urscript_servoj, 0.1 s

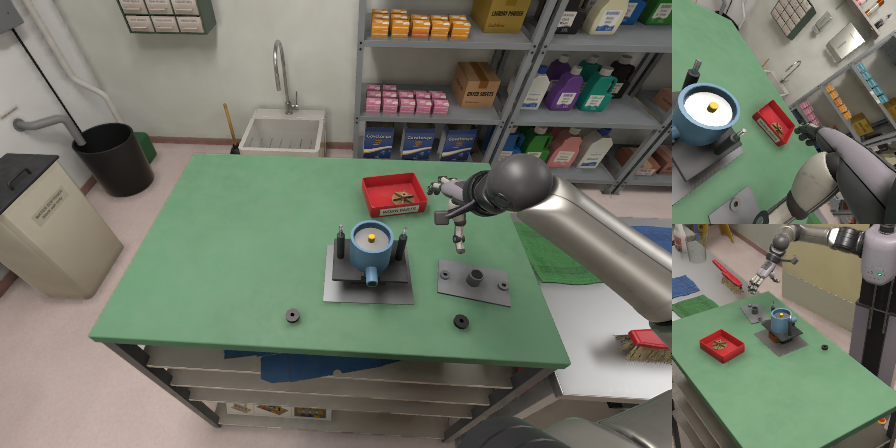R joints 128 102 64 125 -113 -74 39, 418 -361 182, 0 1 -100, 97 -25 0, 81, tips 13 -31 89, 18 110 90, 3 110 91, -11 111 87. Torso joints 828. Base. Head -22 48. Camera 123 -33 619, 62 -25 -74, -38 -93 0
servoj([2.2299, 1.7886, 1.1209, 2.1774, -1.9681, -1.2937, 0.6851])
rq_move(0)
set_thumb([0.013, -0.031, 0.089])
set_index([0.018, 0.110, 0.090])
set_middle([0.003, 0.110, 0.091])
set_ring([-0.011, 0.111, 0.087])
set_torso([0.828])
set_base([0.000, 0.000, 0.0000])
set_head([-0.3855, 0.8369])

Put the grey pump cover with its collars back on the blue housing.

servoj([2.1573, 1.9742, 1.1498, 2.0806, -1.8381, -1.1538, 0.2162])
set_index([0.018, 0.110, 0.089])
set_middle([0.003, 0.110, 0.092])
